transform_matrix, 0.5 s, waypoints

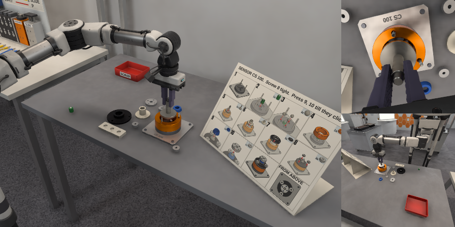R 671 -404 124, -1 0 -100, -1 100 0, 17. Base. Camera -76 -910 693, 69 46 -57, 55 -83 0
matrix: -1.000 -0.007 -0.006 0.671 -0.007 1.000 0.001 -0.404 0.006 0.001 -1.000 0.124; gripper: 0.017
base: 0.000 0.000 0.000

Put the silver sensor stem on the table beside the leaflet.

matrix: -1.000 -0.005 -0.003 0.651 -0.005 1.000 0.002 -0.494 0.003 0.002 -1.000 0.131; gripper: 0.000
